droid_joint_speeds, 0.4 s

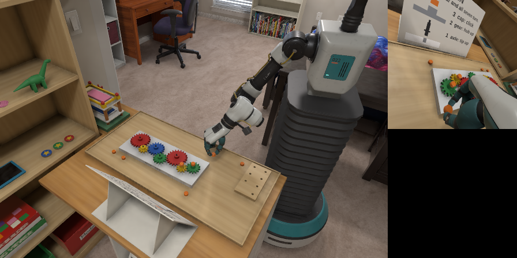R joints 4 32 119 0 -100 62, 405 -427 101, 0 0 -100, 55 -83 0, 4, tips 15 33 124, 16 60 125, 7 44 68, -9 40 59, -20 39 54. Torso joints 330. Base. Camera 1167 -302 886, -73 -20 -65, -27 96 1

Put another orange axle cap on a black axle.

[0.09, 0.48, -0.51, 0.35, 0.15, 0.48, 1.00, 0.003, -0.001, 0.000, 0.000, 0.000, 0.000, 0.000, 0.000, -0.004, 0.002, 0.002, -0.001, 0.000, 0.003, -0.002, 0.000, 0.000, 0.000, 0.000]
